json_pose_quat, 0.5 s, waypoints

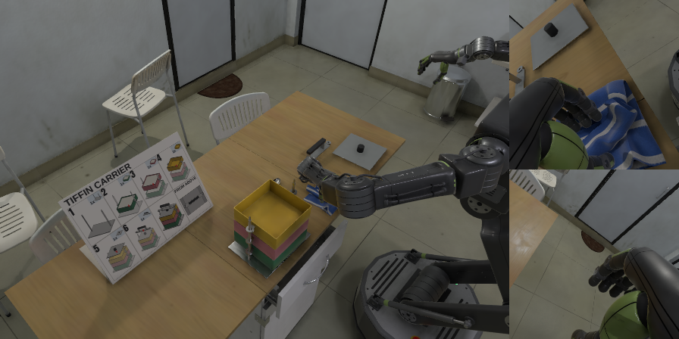R 423 -372 267, 21 -2 -98, 98 0 21, 55, tips 15 12 124, 21 81 126, 4 82 125, -13 82 121, -28 84 110. L 422 249 30, -7 -1 -100, -11 99 0, 40, tips 15 -20 125, 21 -74 126, 4 -75 126, -12 -75 122, -28 -77 109. Base. Camera -43 1105 1058, 50 -52 -69, -71 -71 1
{"right": {"position": [0.423, -0.372, 0.267], "rotation": [0.081, 0.704, 0.702, 0.070], "gripper": 0.055, "thumb": [0.015, 0.012, 0.124], "index": [0.021, 0.081, 0.126], "middle": [0.004, 0.082, 0.125], "ring": [-0.013, 0.082, 0.121], "little": [-0.028, 0.084, 0.110]}, "left": {"position": [0.422, 0.249, 0.030], "rotation": [0.038, 0.054, -0.998, 0.003], "gripper": 0.040, "thumb": [0.015, -0.020, 0.125], "index": [0.021, -0.074, 0.126], "middle": [0.004, -0.075, 0.126], "ring": [-0.012, -0.075, 0.122], "little": [-0.028, -0.077, 0.109]}, "base": [0.000, 0.000, 0.000]}

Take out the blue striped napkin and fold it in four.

{"right": {"middle": [0.004, 0.081, 0.125]}, "left": {"position": [0.422, 0.251, 0.079], "rotation": [0.037, 0.155, -0.987, 0.005], "gripper": 0.048, "thumb": [0.015, -0.015, 0.125], "index": [0.021, -0.078, 0.126], "middle": [0.004, -0.078, 0.126], "ring": [-0.012, -0.079, 0.122], "little": [-0.028, -0.081, 0.109]}}
